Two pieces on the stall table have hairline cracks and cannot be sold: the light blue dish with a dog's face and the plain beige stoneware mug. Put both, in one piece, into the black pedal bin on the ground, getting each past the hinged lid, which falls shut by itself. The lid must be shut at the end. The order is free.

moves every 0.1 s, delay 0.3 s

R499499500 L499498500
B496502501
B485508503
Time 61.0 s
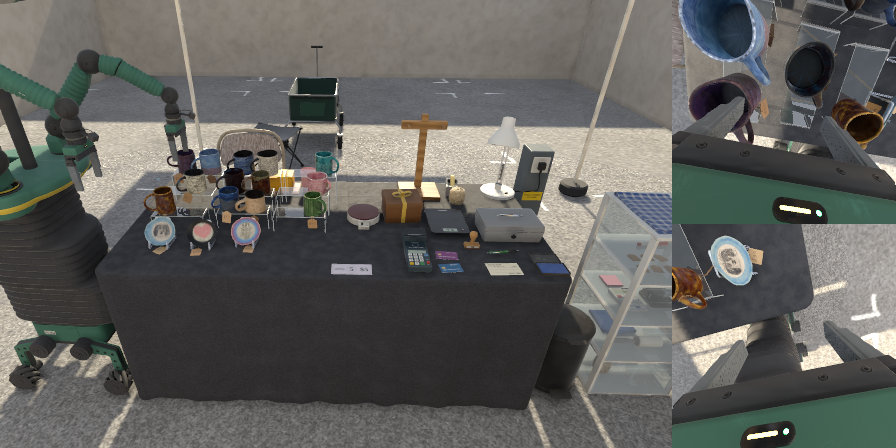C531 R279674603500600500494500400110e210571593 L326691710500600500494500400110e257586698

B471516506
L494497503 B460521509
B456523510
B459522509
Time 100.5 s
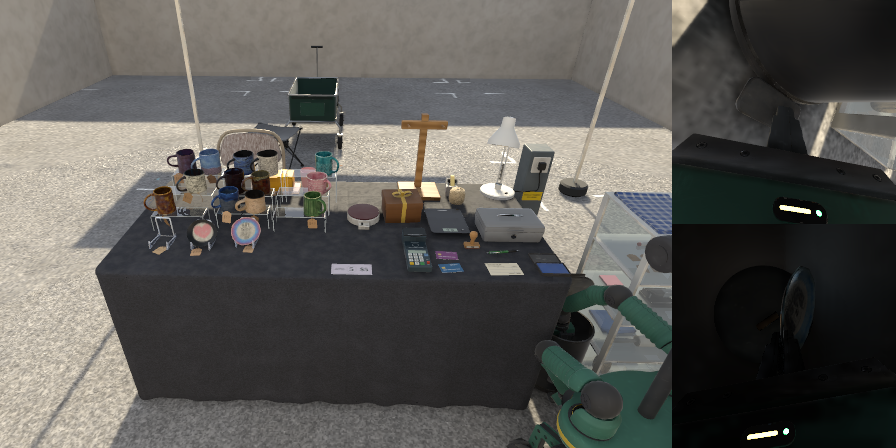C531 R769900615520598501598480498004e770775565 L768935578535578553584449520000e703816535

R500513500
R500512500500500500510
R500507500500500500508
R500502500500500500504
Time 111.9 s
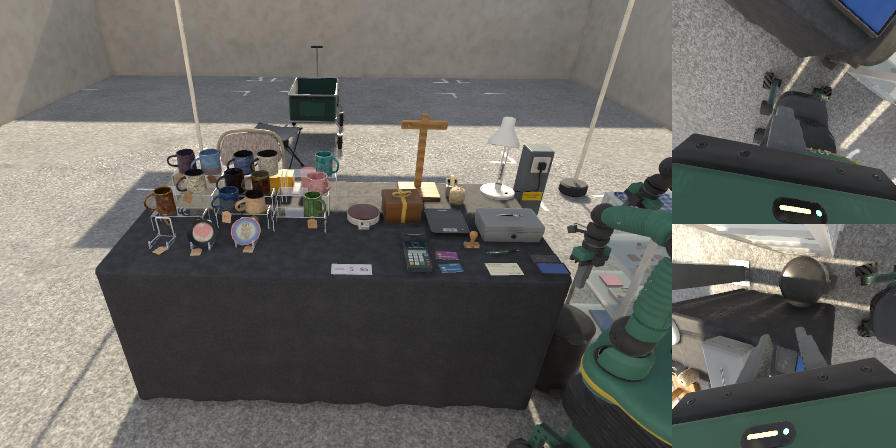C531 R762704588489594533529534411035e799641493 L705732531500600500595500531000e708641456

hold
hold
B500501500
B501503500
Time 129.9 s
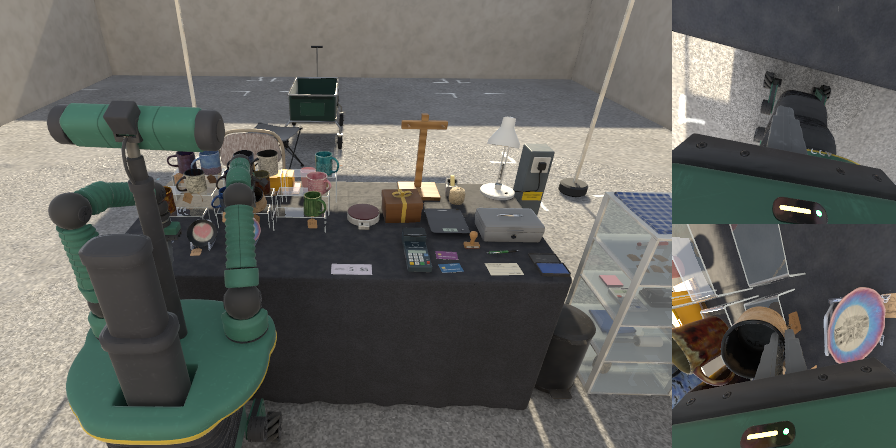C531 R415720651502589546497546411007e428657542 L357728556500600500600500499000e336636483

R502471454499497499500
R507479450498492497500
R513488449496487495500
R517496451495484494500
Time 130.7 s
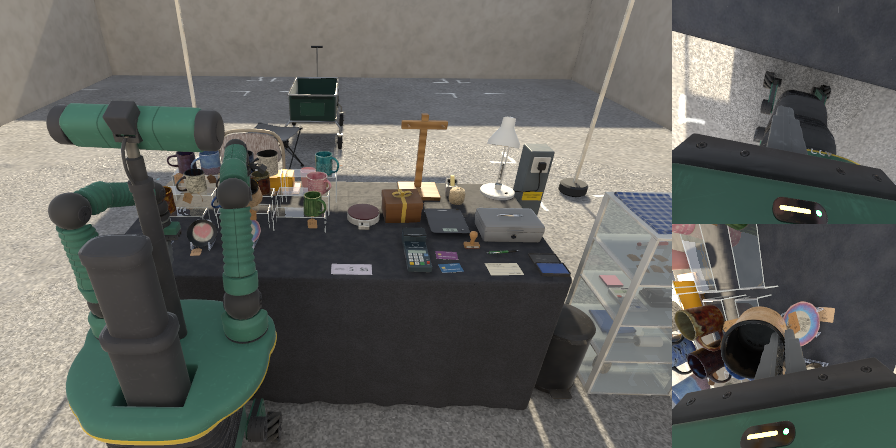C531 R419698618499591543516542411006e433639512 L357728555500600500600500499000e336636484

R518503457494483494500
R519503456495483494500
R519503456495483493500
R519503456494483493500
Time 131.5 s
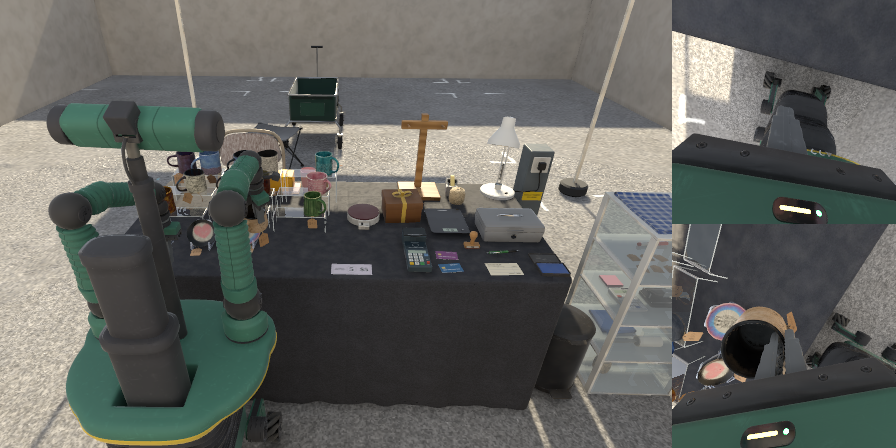C531 R435703583500596527565521427006e435636486 L357728555500600500600500499000e337636484

hold
hold
hold
hold
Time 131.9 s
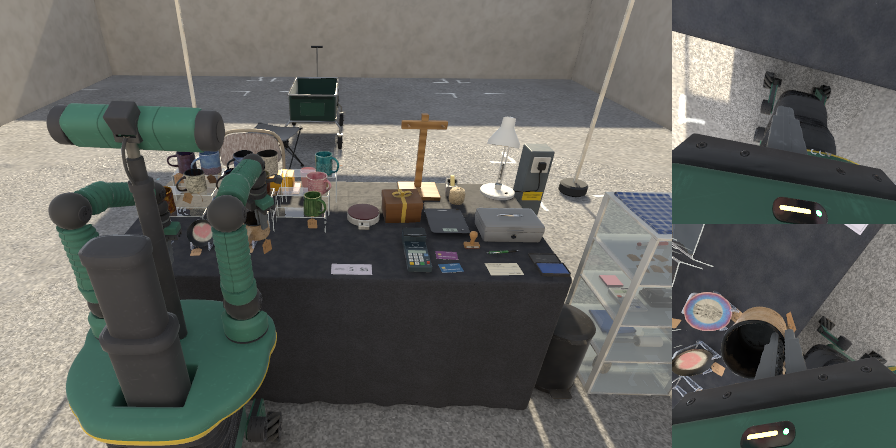C531 R438704576500597524571517432006e435637482 L357728556500600500600500499000e337636484

R500499499
hold
hold
R499497498
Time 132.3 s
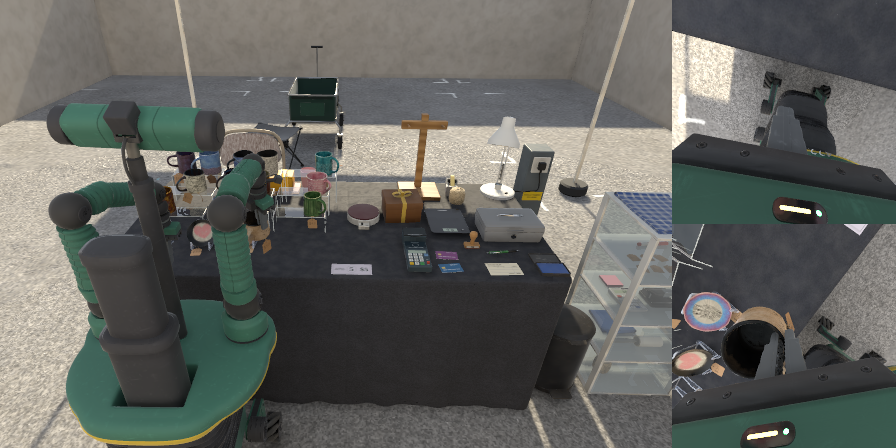C531 R438704576500597524571517432006e435637482 L357728556500600500600500499000e337636484

hold
B500499500
B499497500
B499494501
B498490501
B498487501
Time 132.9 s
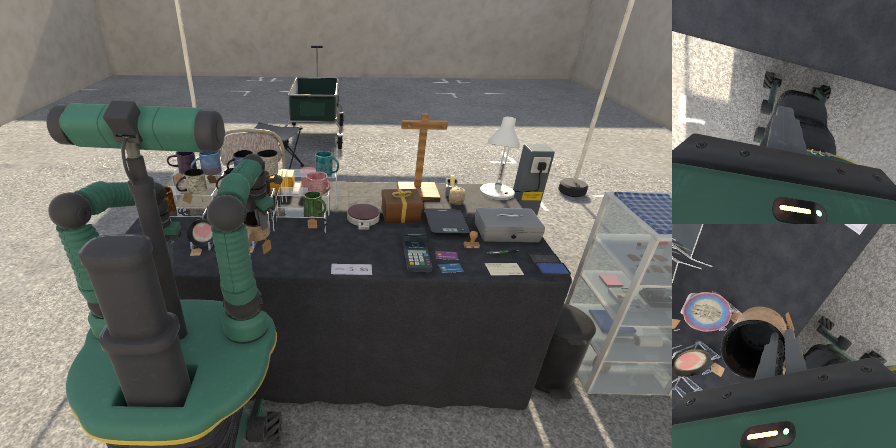C531 R438704576500597524571517432006e435637482 L357728556500600500600500499000e337636484

B497484501
B496481502
B495477502
B495474502
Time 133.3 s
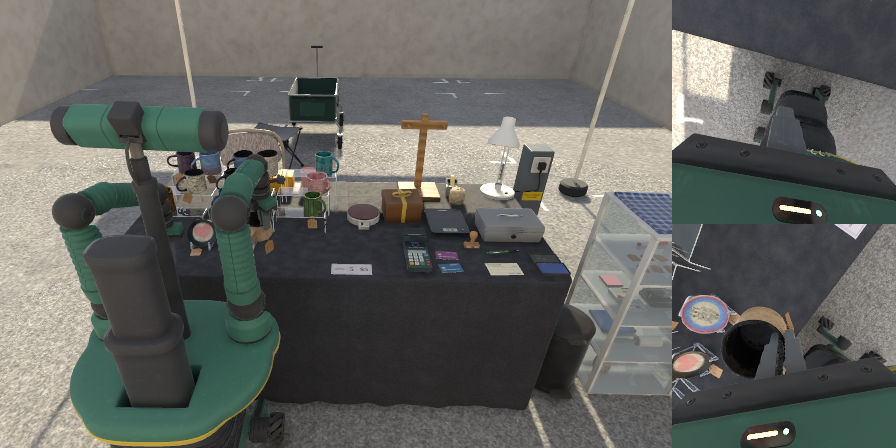C531 R441704576500597524572517432006e439637481 L361728555500600500600500499000e341636483

B495471502
B494469503
B493466503
B493463503
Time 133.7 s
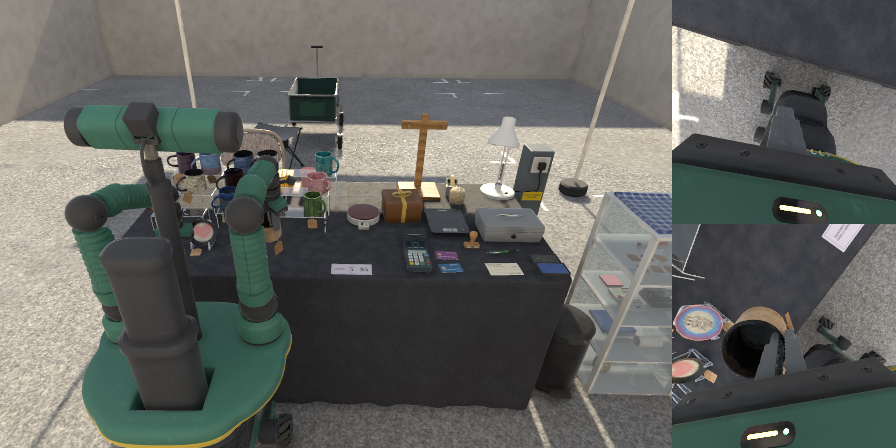C531 R451704574500597524572517433006e449637479 L370728552500600500600500500000e350636481

B493460503
B492457504
B491454504
B491452504
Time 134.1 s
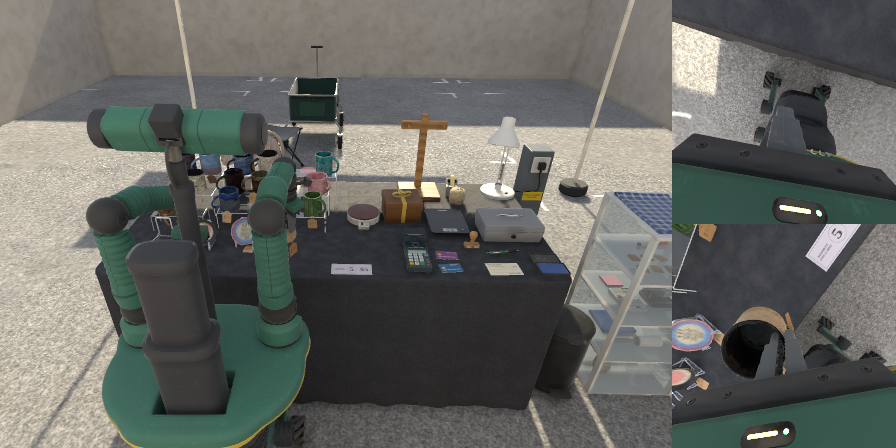C531 R465704571500597524573517433006e464637477 L385728549500600500600500501000e365636477

B491449504
B490447505
B489445505
B489443505
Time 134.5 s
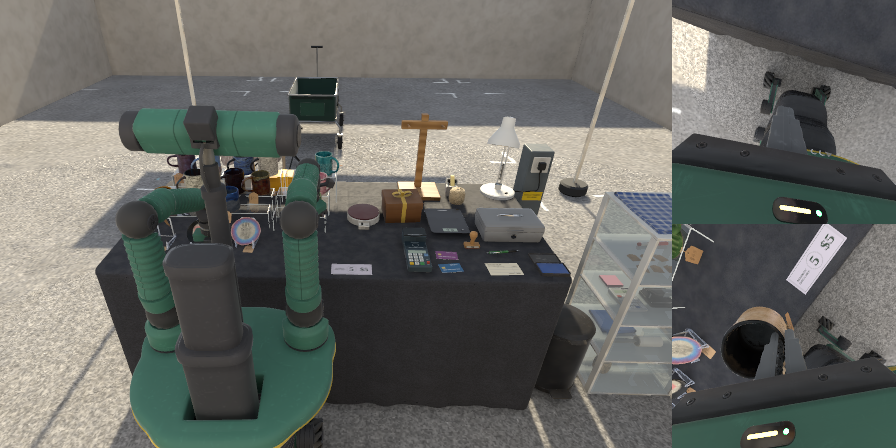C531 R484704568500597524573517434006e484637474 L404728545500600500600500502000e386636473

B489441505
B489439505
B488437505
B488435506
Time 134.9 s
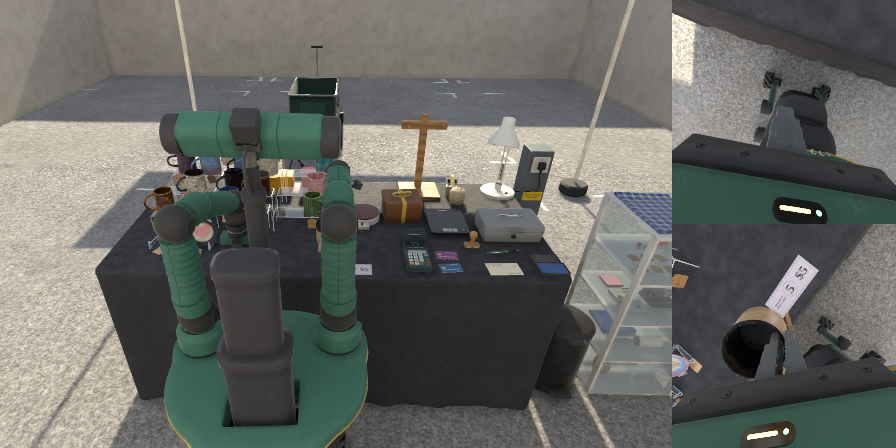C531 R507704565499597524574517435006e508637470 L428728541500600500600500504000e410636468

B488434506
B487433506
B487432506
B487430506
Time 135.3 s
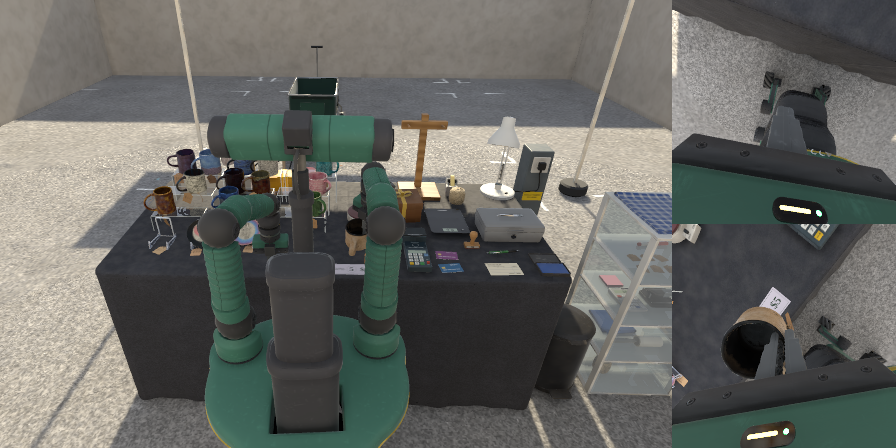C531 R533704562499597524575517436006e537637467 L454728536500600500600500505000e438636463

B487429506
B486428506
B486428506
B486427506
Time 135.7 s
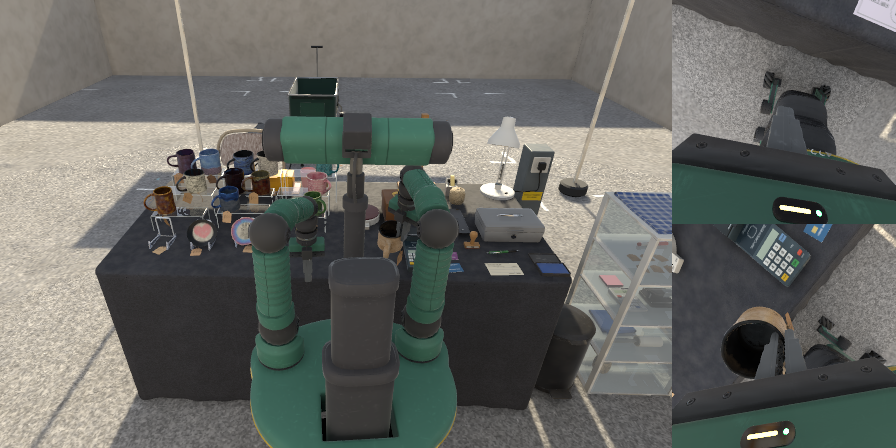C531 R562704559498597524577517438006e567637464 L484728532500600500600500507000e469636458

B487427506
B487427506
B486427506
B486426506
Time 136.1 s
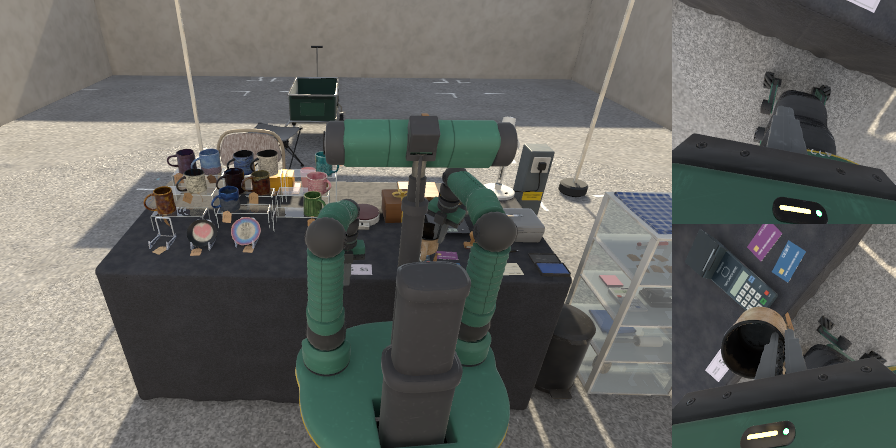C531 R593704556498597524578517439006e600637461 L515728527500600500600500509000e502636454

B486427507
B486427507
B486428506
B487428506
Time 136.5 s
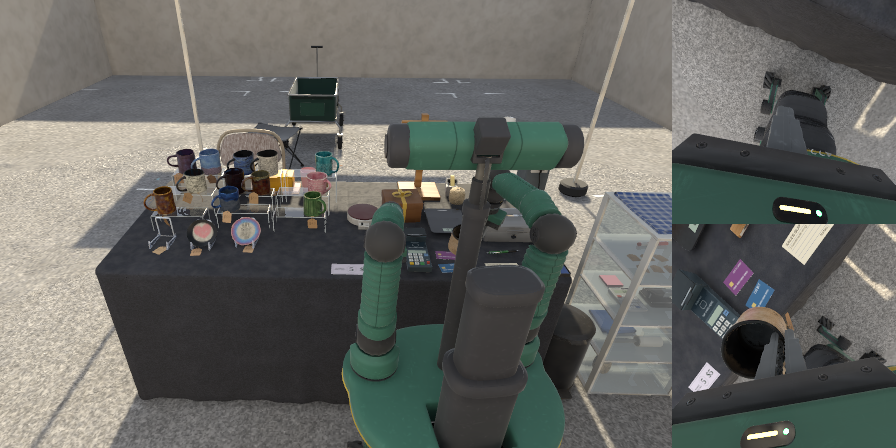C531 R625704554497597524579517441006e633637459 L547728523500600500599500511000e535636450

B487429506
B487430506
B487431506
B487432506
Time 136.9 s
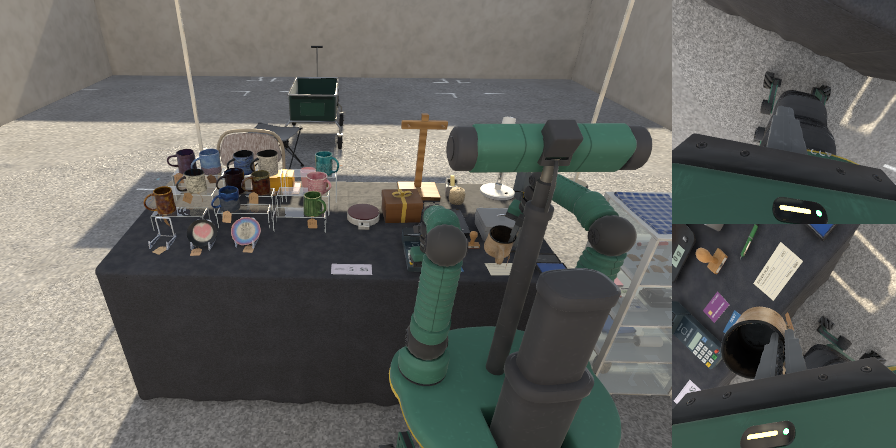C531 R655704552497597524580517442006e665637458 L579728520500600500599500513000e568636446

B487434506
B488435505
B489436505
B489438505
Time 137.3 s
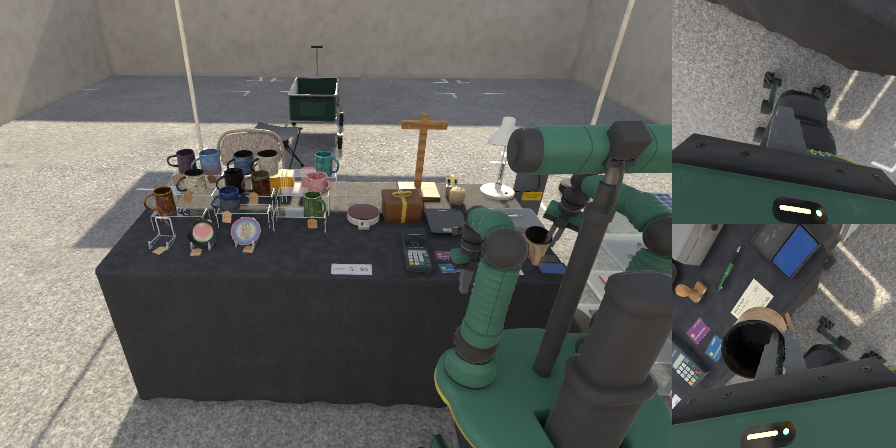C531 R685704551496597524581517444006e697637457 L609728518500600500599500515000e599636444

B488440505
B489442505
B490445505
B490447505
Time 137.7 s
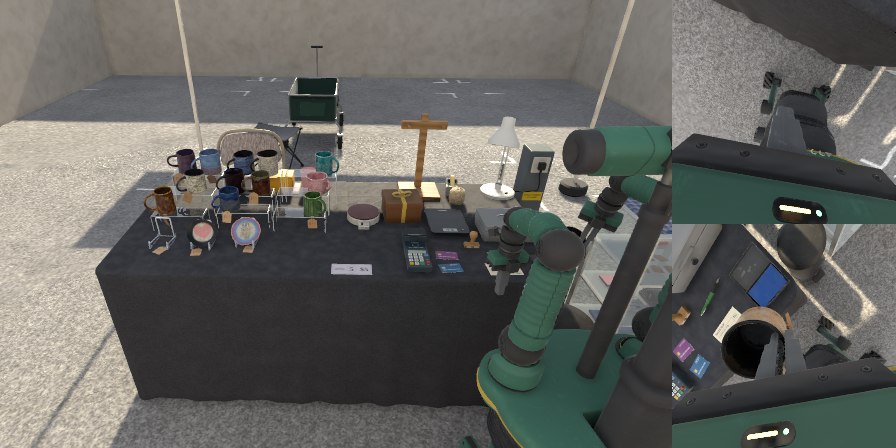C531 R712704551496597524582517445006e725637457 L637728517500600500599500516000e628636442

B490449504
B491451504
B491453504
B491456504
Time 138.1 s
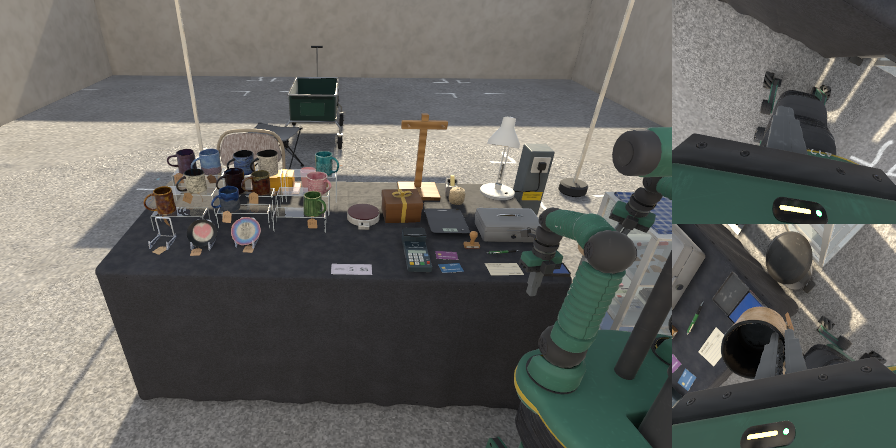C531 R736704551495597524583517447006e751637457 L661728515500600500598500518000e654636441

B492459504
B493462503
B493465503
B494468503
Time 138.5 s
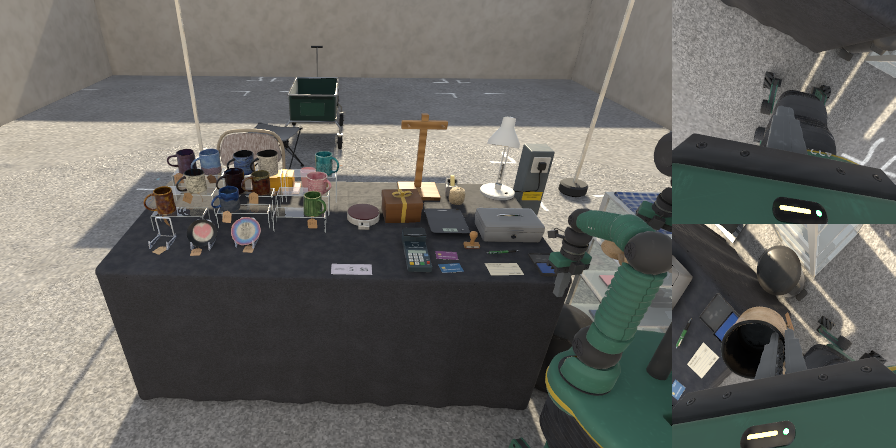C531 R756704551495597524583517448006e772637457 L682728515500600500598500519000e675636440

B495470503
B495473502
B495477502
B496480502
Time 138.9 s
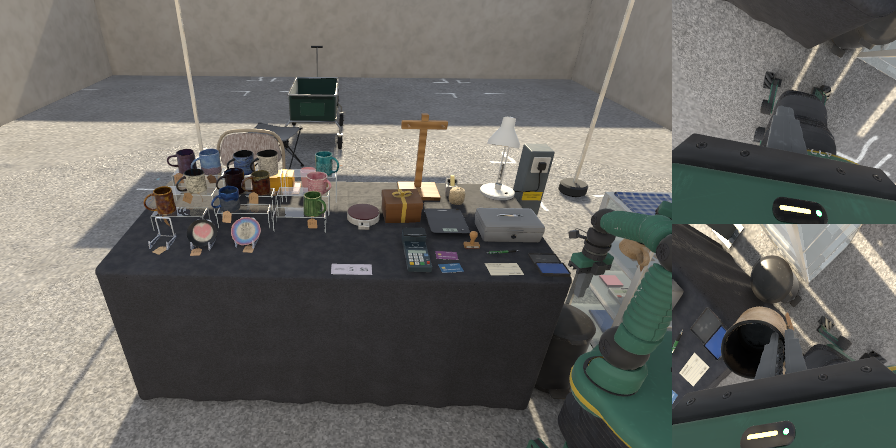C531 R772704551495597524584517448006e788637458 L697728514500600500598500520000e691636440

B497483501
B497486501
B498489501
B499492501
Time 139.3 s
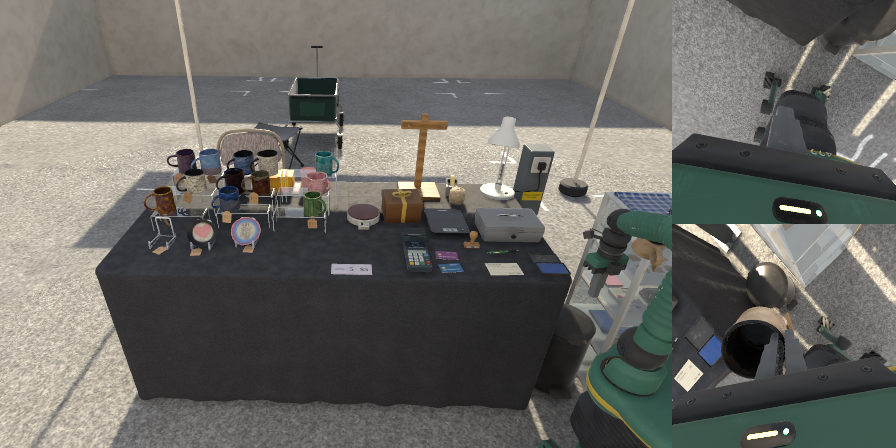C531 R782704552495597524584517449006e799637458 L708728514500600500598500521000e702636439

B499496500
hold
hold
hold
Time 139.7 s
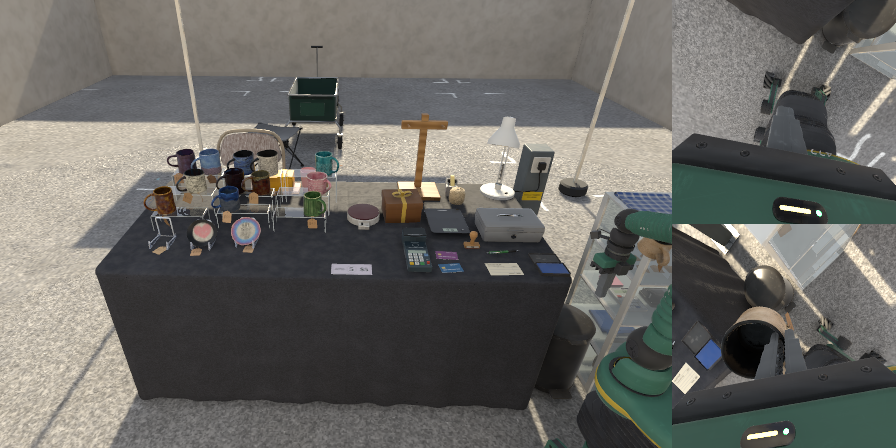C531 R787704552495597524584517449006e804637459 L713728514500600500598500521000e708636439

hold
hold
B503499503
B513495512
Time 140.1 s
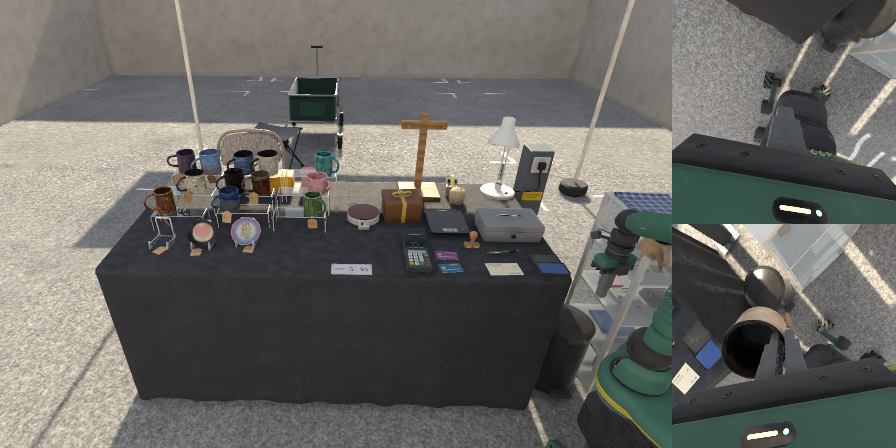C531 R787704552495597524584517449006e804637459 L713728514500600500598500521000e708636439

B527490525
B536486534
B536486533
B526490524
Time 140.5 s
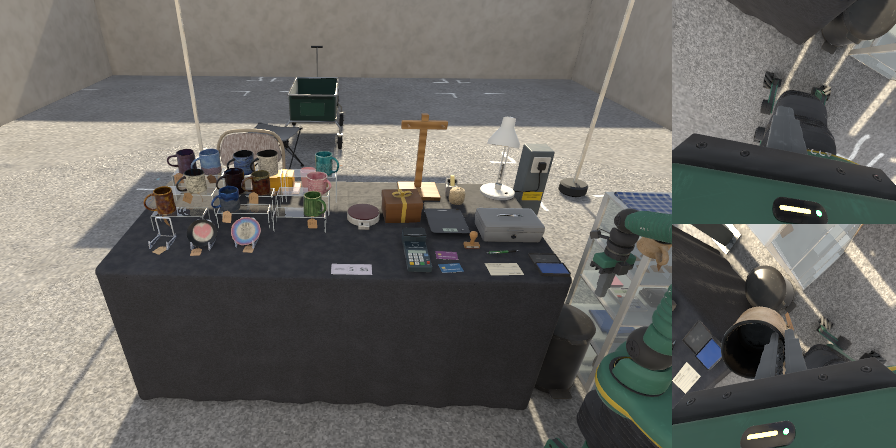C531 R785703554494597524585517451006e804637462 L712728515500600500597500523000e708636441

B511497511
hold
hold
hold
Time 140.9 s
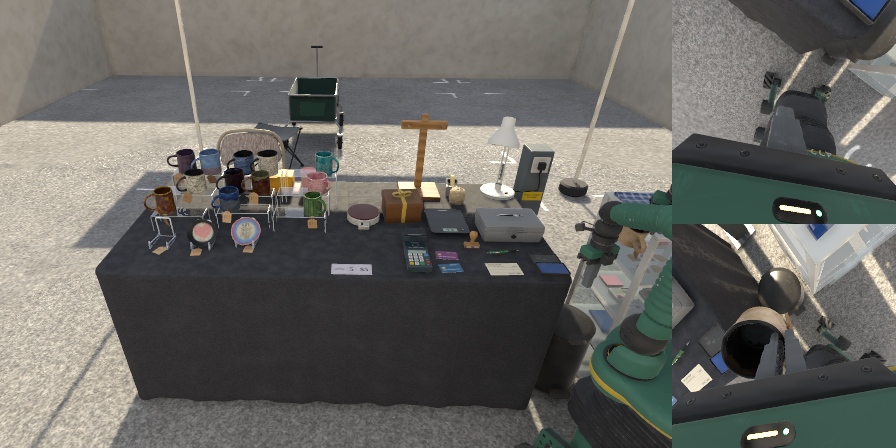C531 R777705573492597522589517458006e804637481 L708728528500600499595500531000e711636452

hold
hold
hold
hold
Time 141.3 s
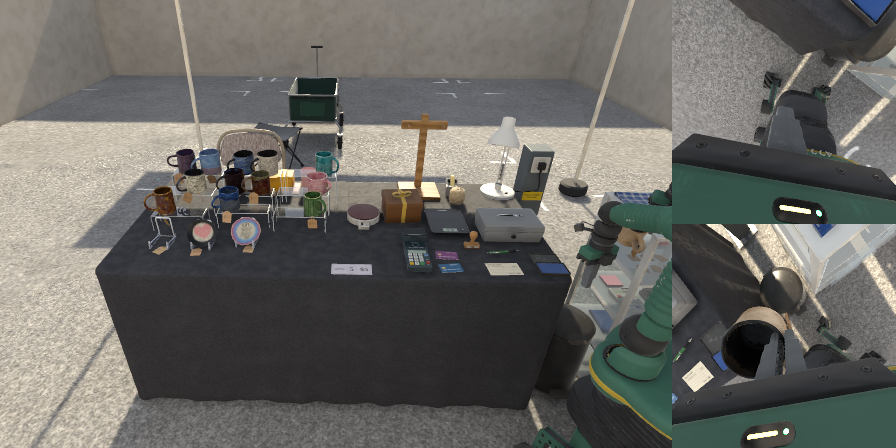C531 R776704572492597523590517459006e804637481 L706728526500600500595500532000e710636451

hold
hold
R500499499 L500500499
R500501498e500504500 L500503499e500504500
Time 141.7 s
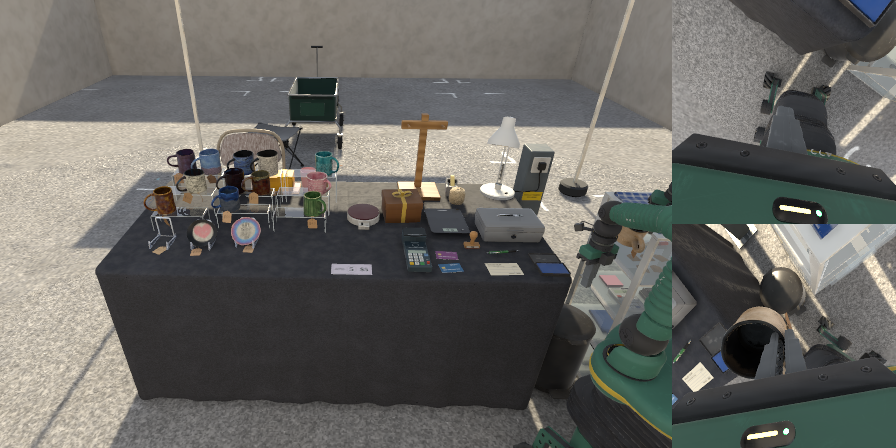C531 R776704572492597523590517459006e804637482 L707728526500600500595500532000e710636452

R500506498e500509500 L500507499e500509500
R500510499e500514500 L500511499e500514499
R500514499e500517500 L500515499e500517499
R500517499e500520500 L500519499e500520500
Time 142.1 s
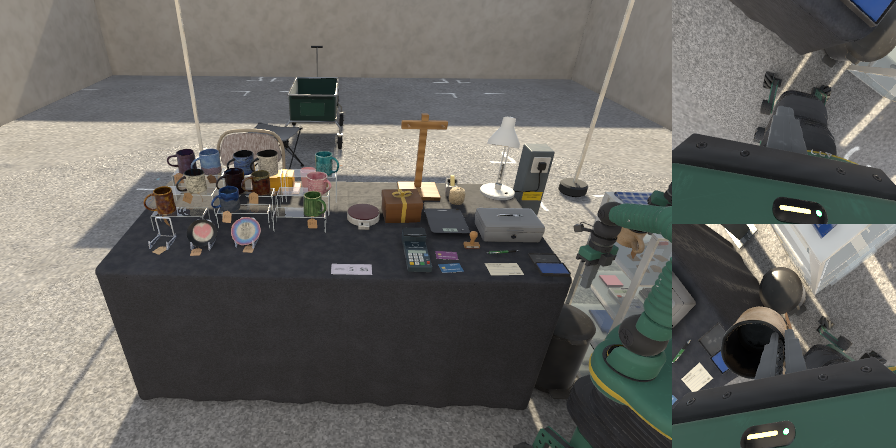C531 R776705572492597523590517459006e804637482 L707730526500600500595500532000e710637452

R500521499e500521500 L500522499e500521501
R500523499e500521500 L500524499e500521501
R500522498e500521500 L500523499e500521501
R500519498e500521499 L500520499e500521500
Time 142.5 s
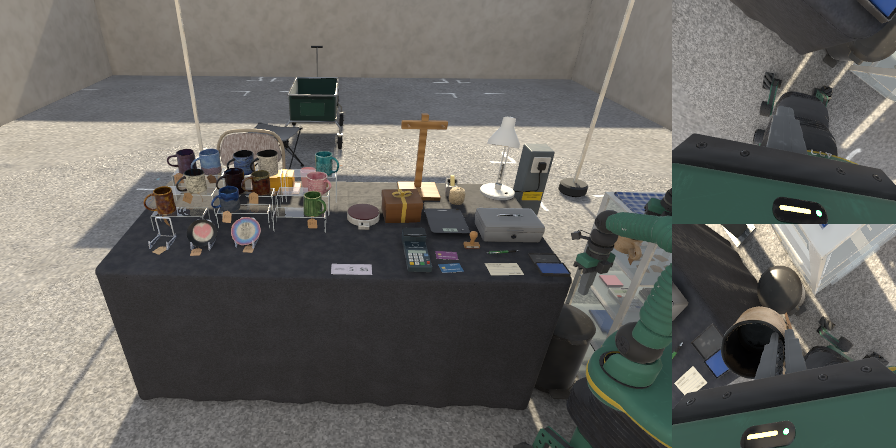C531 R776713572492597523590517459006e804644482 L707737526500600500595500532000e710644452

R500517499e500521500 L500518499e500521499
R500517499e500521500 L500519499e500521499
R500518499e500521500 L500520499e500521500
R500519499e501521500 L500521499e500521500
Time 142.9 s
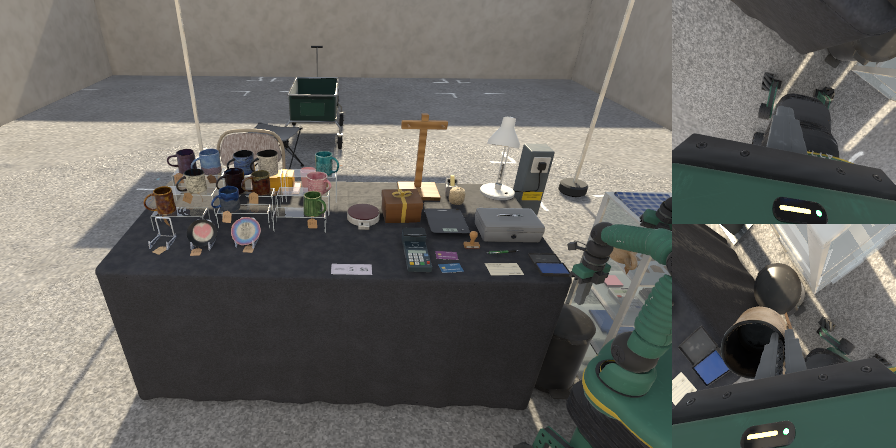C531 R776723572492597523590517459006e804653482 L707747526500600500595500532000e710653452

R500518499e501521500 L500519499e500521500
R500517499e500521500 L500518499e500521499
R500518499e500521499 L500519499e500521499
R499518498e500521500 L500519499e500521500
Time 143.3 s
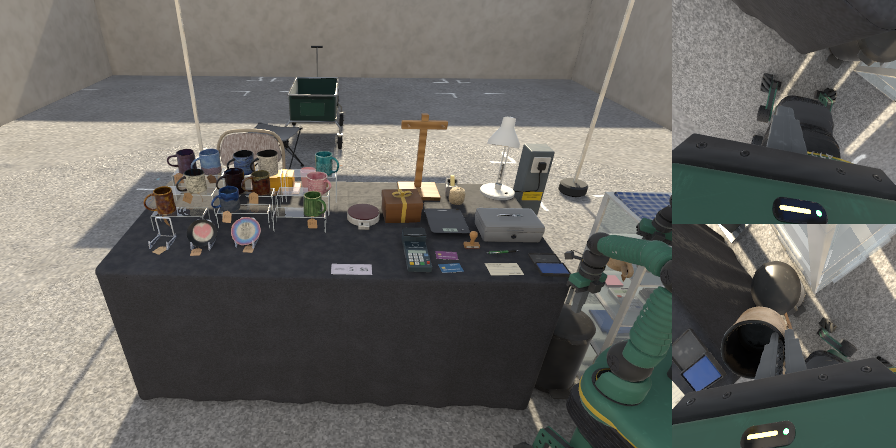C531 R776733572492597523590517459006e804662482 L707757526500600500595500532000e710662452

R499519498e500521500 L500520499e500521500
R500518499e500521500 L500520499e500521500
R501518499e500521500 L500519499e500521499
R500518499e500521500 L500519499e500521500
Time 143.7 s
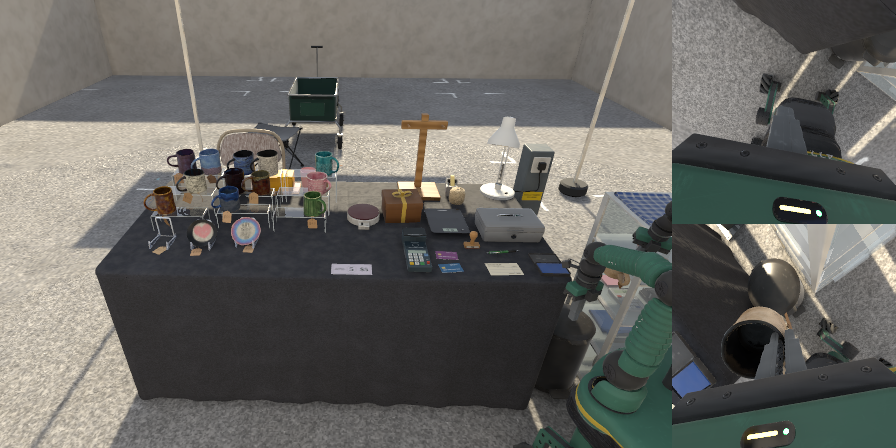C531 R776741572492597523590517459006e804671482 L707765526500600500595500532000e710671452

R500518499e500521500 L500519499e500521500
R500518499e500521500 L500520499e500521500
R500518499e500521500 L500520499e500521500
R500518499e500521500 L500519499e500521500
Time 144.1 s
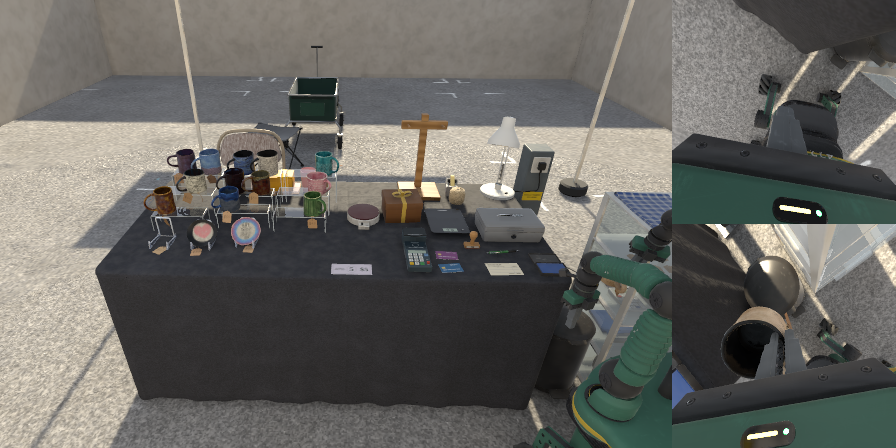C531 R776750572492597523590517459006e804680482 L707774526500600500595500532000e710680452

R500518499e500521500 L500519499e500521500
R500518499e500521500 L500520499e500521500
R500519499e500521500 L500520499e500521500
R500518499e500521500 L500519499e500521500
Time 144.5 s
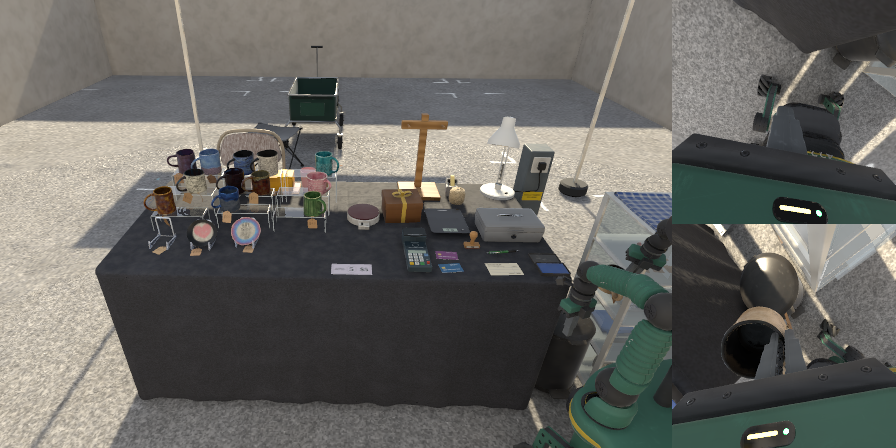C531 R776759572492597523590517459006e804689482 L707783526500600500595500532000e710689452

R500517499e500521500 L500518499e500521500
R499518499e500521500 L500519499e500521500
R499518499e500521500 L500519500e500521500
R500515499e501521500 L500516500e500521499
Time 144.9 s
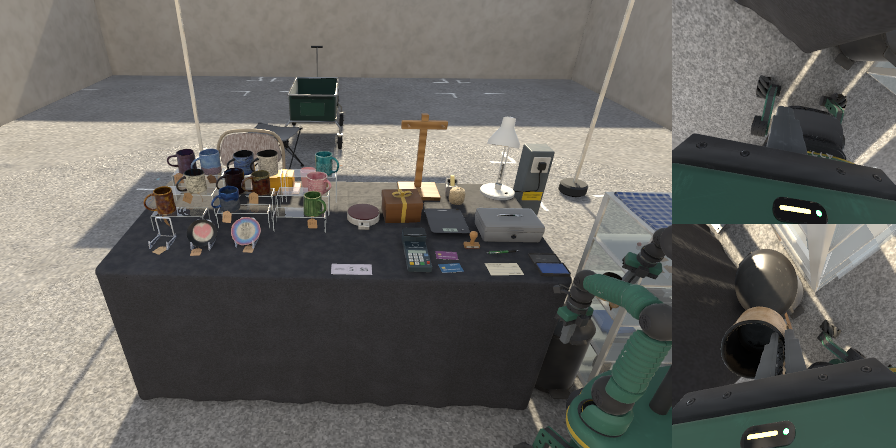C531 R776768572492597523590517459006e804698482 L707792526500600500595500532000e710698452

R500510499e501519499 L500511499e500519498
R500505499e500513499 L500507499e500513498
R500502499
R500499499
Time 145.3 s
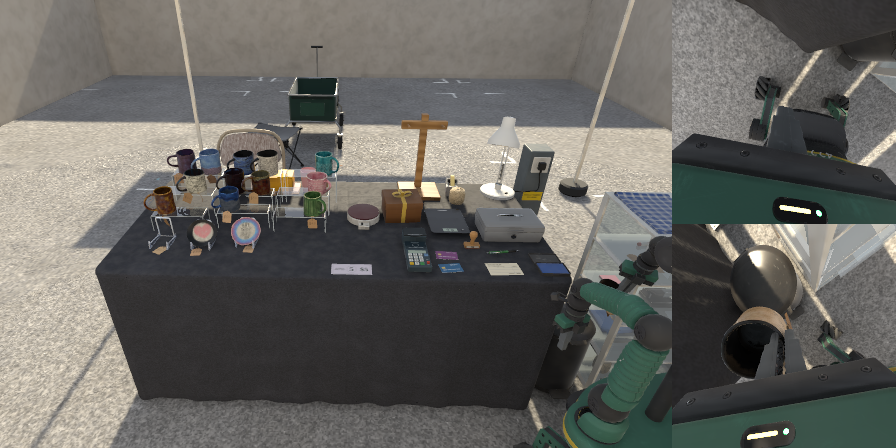C531 R776776572492597523590517459006e804707482 L707800526500600500595500532000e710707452

hold
hold
R501506499500493498500 L516516506501500496500
R501513499500485495500 L531532512502499493500
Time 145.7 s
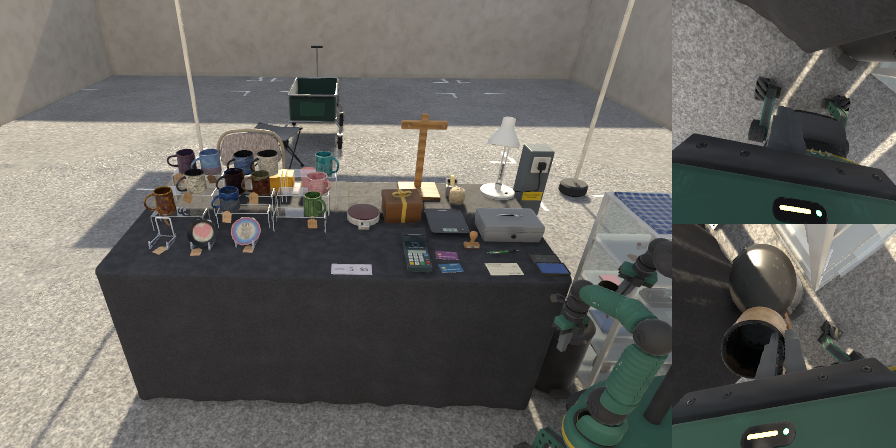C531 R776778572492597523590517459006e804710482 L707801526500600500595500532000e710710452

R502516499500482493500 L537538515502499492500
R502515499501482493500 L537537515502499491500
R502516499501482494500 L537537515503499490500
R501516499500482494500 L537537515503499490500
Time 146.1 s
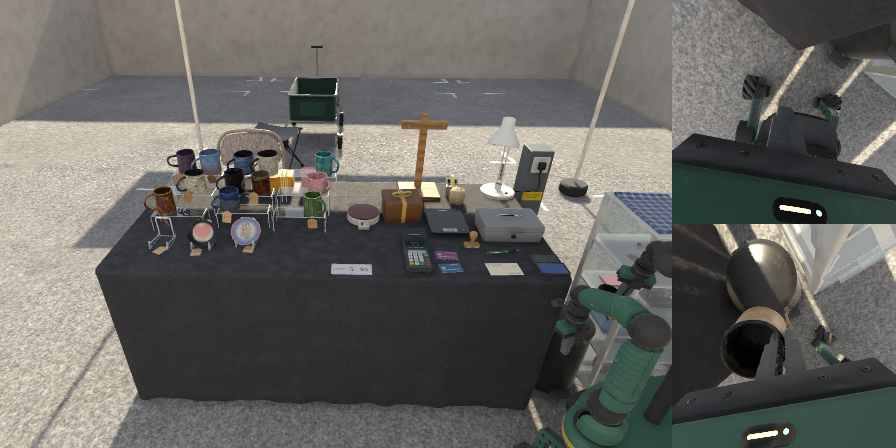C531 R777782572494597522595512472006e804710482 L715811530506600501594494532000e710710456

R502515499500483494500 L536537515503498491500
R502514499500484494500 L535538514504498491500
R501507499500489496500 L534539514504499492500
R500501499 L531541515505499493500
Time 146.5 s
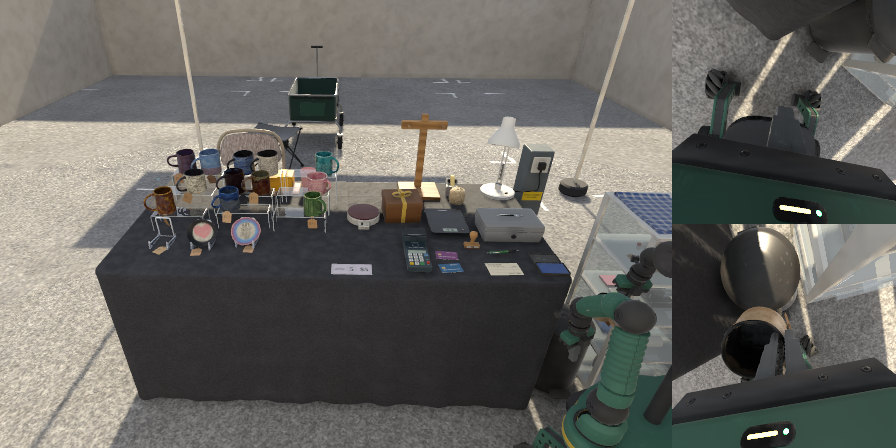C531 R777789572498598521600502498006e804710484 L730827536519598504592481534000e709711471

L529542515506498494500
L527543514506498495500
L525544514507498495500
L523545514507498496500
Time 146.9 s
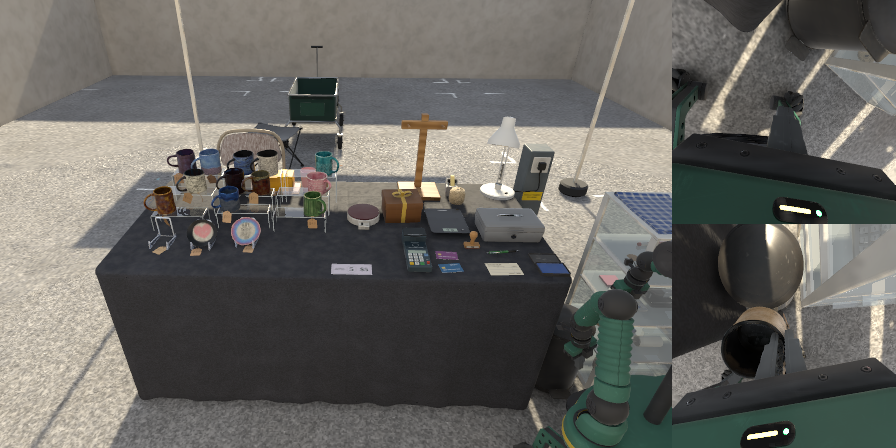C531 R778793572501598521599497511006e803710486 L744845543529595509589470534000e709716489

L521546513507497497500
L520546513508497497500
L520546514508498497500
L520546515508498497500
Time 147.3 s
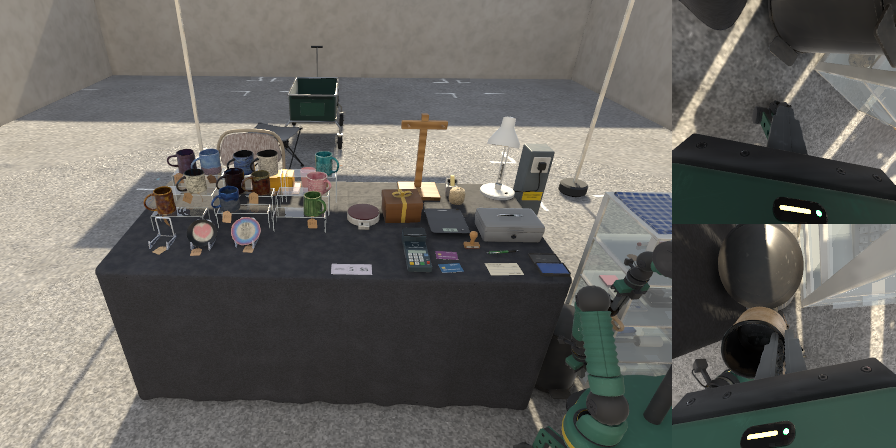C531 R778793572501598521599497511006e803710486 L754864548534593517586462534000e705729510

L518546516508498498500
L515546518509498498500
L512546522510498499500
L509545525510499500500
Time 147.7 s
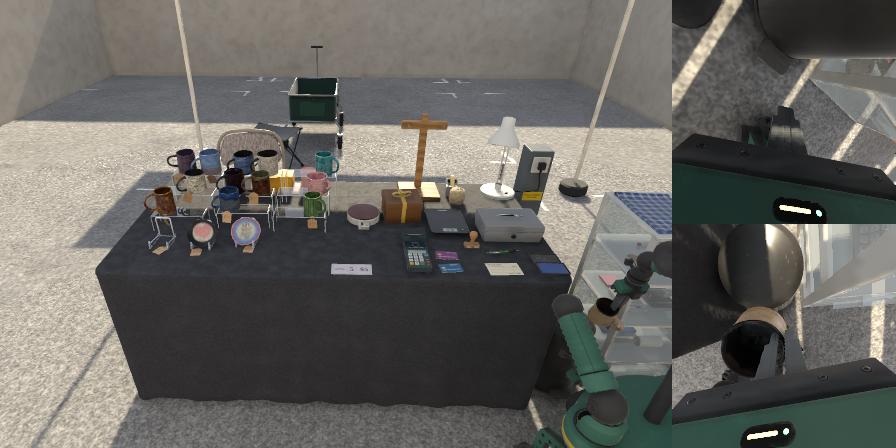C531 R778793572501598521599497511006e803710486 L762885554536589527584456533000e700753527

L505544528511500502500
L503543531511500503500
L501542532512500503500
L499538531511500503500
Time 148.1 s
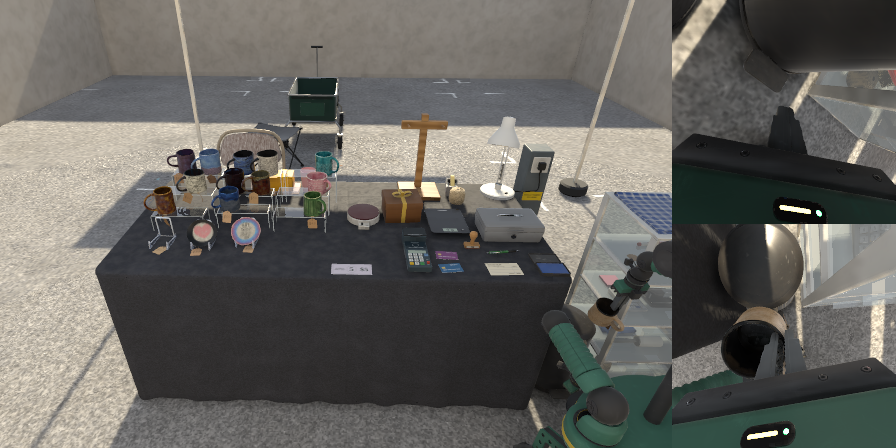C531 R778793572501598521599497511006e803710486 L767905564536585539583452528000e701778535

L499523519508500502500
L499507508
hold
hold
